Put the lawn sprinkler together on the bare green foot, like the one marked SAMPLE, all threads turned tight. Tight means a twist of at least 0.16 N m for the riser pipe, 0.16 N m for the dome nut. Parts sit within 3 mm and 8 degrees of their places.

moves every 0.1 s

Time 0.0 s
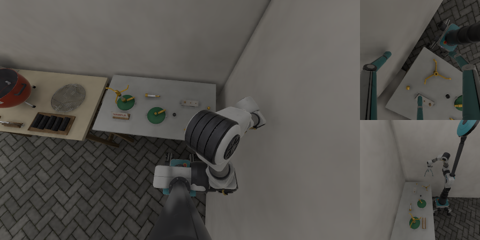C569 R573696310500600500400500509175t500404700i583548700m417548700e514568265

R499499499
B500503498
B500510495
B499521489
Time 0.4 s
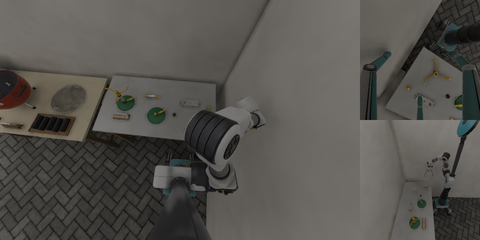C569 R572696310499600500400499509175t500404700i583548700m417548700e512568265

B499532484
B499542479
B500549474
B500556470
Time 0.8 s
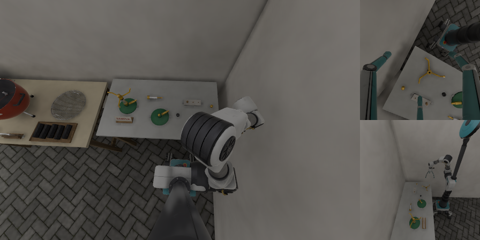C569 R570696310500600500400500509175t500404700i583548700m417548700e511569265

B500561468
B499564466
B499566464
B500567464
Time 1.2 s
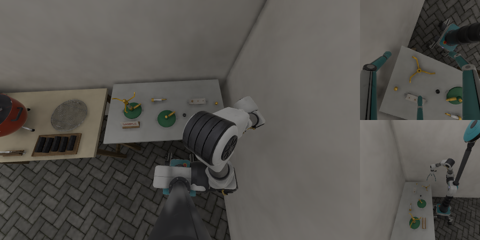C569 R572696310500600500400500509175t500404700i583548700m417548700e515569265

B500567465
B500564466
B500560468
B500554471
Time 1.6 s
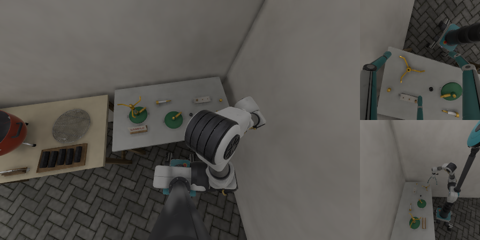C569 R573696310500600500400500509175t500404700i583548700m417548700e517568265

B499546475
B499537480
B499528485
B500518491
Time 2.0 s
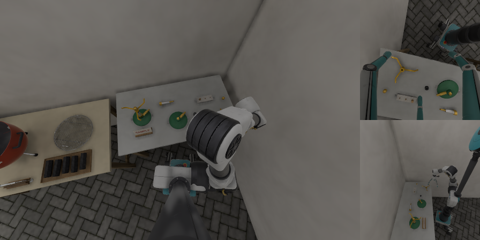C569 R575696310500600500400500509175t500404700i583548700m417548700e518568265

B500508496
hold
hold
hold
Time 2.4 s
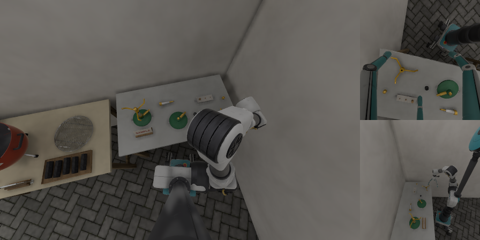C569 R574696310500600500400500509175t500404700i583548700m417548700e516568266

hold
hold
hold
R498498499500501500500
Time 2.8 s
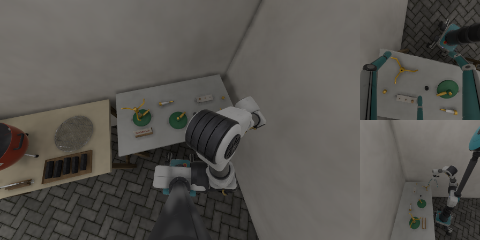C569 R573696310500600500400500509175t500404700i583548700m417548700e514568265

R502498500500503501500
R507497501500506502500e505502512
R512495501500509504500e506505519
R517493502500512505500e507508526
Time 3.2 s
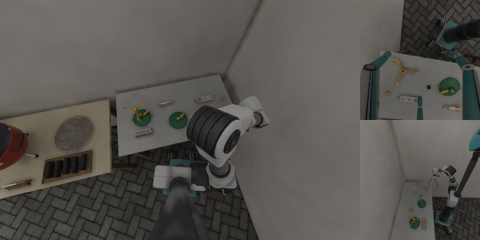C569 R576695310496600500402496517175t500404700i583548700m417548700e515569268

R523491503500515506500e509510531
R529488504500518507500e511513536
R534485505501520507500e512517541
R539480506502522506500e512520544
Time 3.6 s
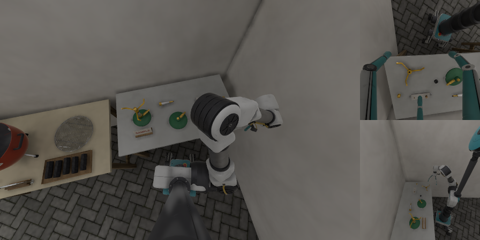C569 R586691312488599502408488538175t500404700i583548700m417548700e518573279

R543476506503522504500e512524546
R545471506503521502500e513528547
R546466506504520501500e512532547
R544461507505518499500e512535546
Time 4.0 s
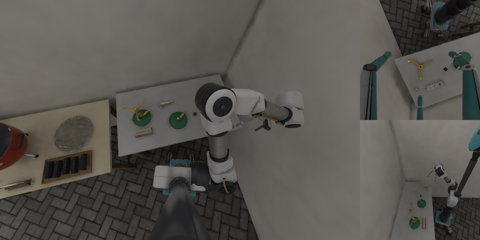C569 R602681314486599510422483560175t500404700i583548700m417548700e523582295

R541457508505516497500e511538545
R535454509505513495500e510540542
R528453511504511494500e510541539
R520454513504508493500e508542535
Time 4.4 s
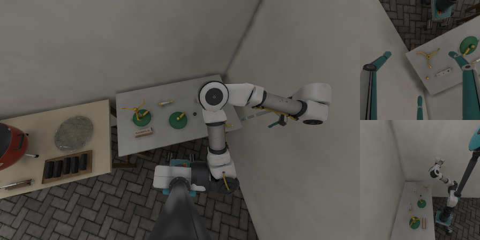C569 R615665318494598517431483571175t500404700i583548700m417548700e526595309

R513456515503505492500e510539530
R506460516502502493500e508537526
R501465516501501493500e508534522
R497471515501500494500e507530518
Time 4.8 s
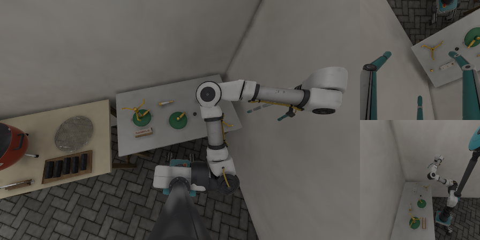C569 R618653323503598519432488573175t500404700i583548700m417548700e528608318

R495477513501499495500e506525514
R494483510500499497500e506518510
R495489506500499498500e505512507
hold
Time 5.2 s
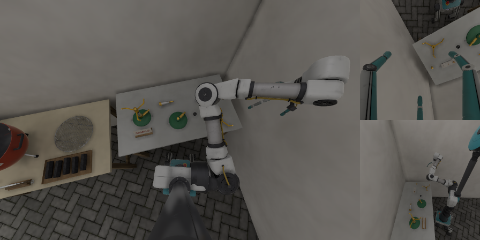C569 R617647328508598519431491572175t500404700i583548700m417548700e529615322

hold
hold
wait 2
R498498498
R498497497
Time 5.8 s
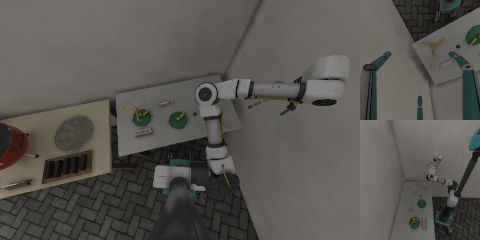C569 R617647328507598519431491572175t500404700i583548700m417548700e529616322

hold
hold
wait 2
R498500499499500500500
R497503497497500502500
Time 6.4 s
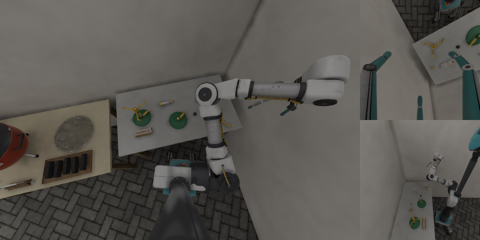C569 R617646328507598519431491572175t500404700i583548700m417548700e529616322

R495508495494500504500e503497499
R492513492490499506500e502493497
R488517488486498508500e501491496
R485519484481497510500e501491496
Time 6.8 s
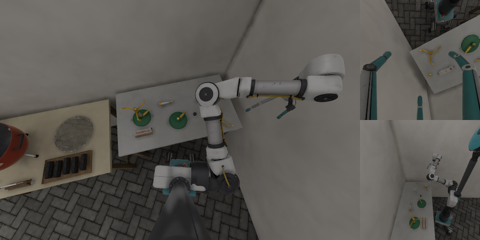C569 R615651325500600509431494572175t500404700i583548700m417548700e528614321

R483520481477496511500e502489495
R482519478472494511500e501487493
R481514476469491510500e500485492
R482509476466488508500e500485492
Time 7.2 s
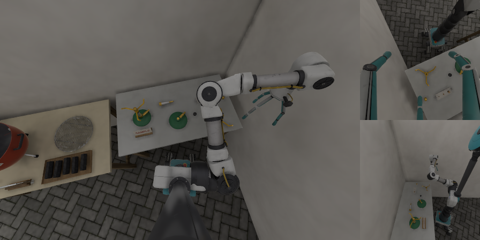C569 R607658314486595472425508565175t500404700i583548700m417548700e528609318

R485502479465485505500e499486492
R490497485463481502500e499487492
R495491495463476499500e498489492
R501486507465472495500e499491494
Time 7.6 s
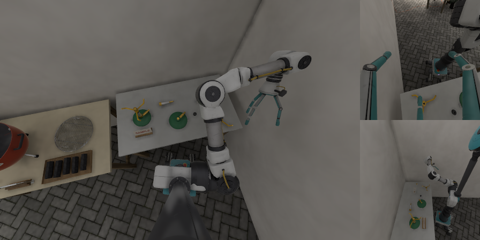C569 R604656308494573432412528537175t500404700i583548700m417548700e526604315

R504482520469469493500e497493494
R506480532473467490500e497494495
R504478543477467489500e498495496
R502476550482467487500e498495496
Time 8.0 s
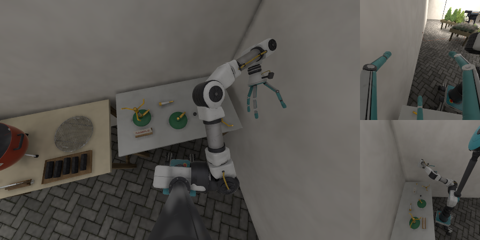C569 R610647318531546417410543489175t500404700i583548700m417548700e524601313

R498475555486468487500e497496496
R493475555490470487500e497496496
R489475553493473488500e497498498
R487476548496477489500e498498498
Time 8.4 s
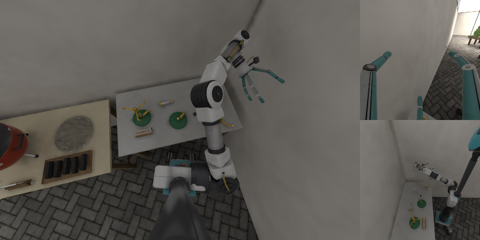C569 R611638338565529429427551454175t500404700i583548700m417548700e522599310

R487479541498481491500e498499498
R488482532499485493500e499500499
R490486522500489495500e499500500
R494491513e501501500
